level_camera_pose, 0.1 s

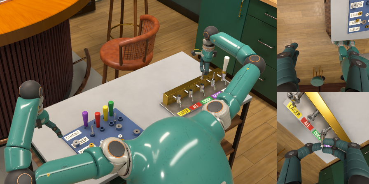R 386 1162 1650, 0 100 0, -1 0 100, 0, tips 0 -11 129, 12 8 130, -12 5 129. L -322 1028 992, 1 100 0, 87 -1 50, 126, tips 0 75 145, 12 -74 147, -12 -74 147. Base. Camera 1335, 2 62 78, 100 -4 0
R596790662500600500499500600000t500500500i500500500m500500500 L419757498501600500587499550126t500500500i500500500m500500500 B500500500

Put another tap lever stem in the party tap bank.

R601794665500600501499499600000t500502499i500497499m500499499
